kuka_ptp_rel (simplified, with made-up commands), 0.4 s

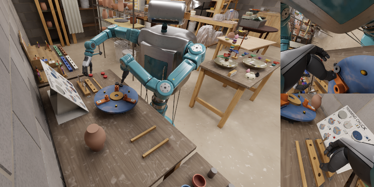R joints 113 102 -118 112 93 -43 -17, 400 -460 112, 0 0 -100, 92 39 0, 35, tips 15 22 124, 24 72 125, 6 71 126. L joints 68 -1 -70 101 80 -78 -58, 307 -152 151, 21 -25 -95, 81 59 2, 55, tips 15 -12 125, 24 -82 125, 6 -82 126. Torso joints 290. Base. Camera 910 509 706, -61 -50 -61, -65 76 3

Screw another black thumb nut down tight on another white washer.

L: PTP_REL {A1 -0.18, A2 -0.15, A3 -0.27, A4 -0.42, A5 -0.21, A6 0.05, A7 -0.25}
L: GRIP(53.4)
L: SET_thumb({thumb_x -0.1, thumb_y -2.7, thumb_z 0.0})
L: SET_index({index_x -0.2, index_y 2.6, index_z -0.1})
L: SET_middle({middle_x 0.0, middle_y 2.6, middle_z -0.2})
